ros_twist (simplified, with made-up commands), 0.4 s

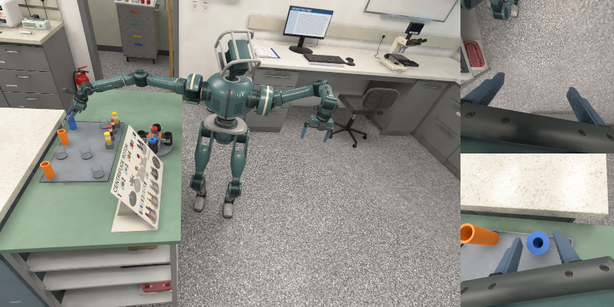R 244 -904 97, 31 -53 -79, -86 -51 1, 54. L 336 473 285, 0 0 -100, 0 100 0, 110. Base. Camera 1432 38 1034, -76 2 -65, -9 99 13

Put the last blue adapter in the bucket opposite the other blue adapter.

right_twist: {linear: {x: 0.000, y: -0.001, z: -0.008}, angular: {x: 0.00, y: 0.00, z: 0.02}}
right_gripper: {position: 0.014}
left_twist: {linear: {x: 0.000, y: 0.000, z: 0.000}, angular: {x: 0.00, y: 0.00, z: 0.00}}
left_gripper: {position: 0.110}
cmd_vel: {linear: {x: 0.000, y: 0.000}, angular: {z: 0.000}}
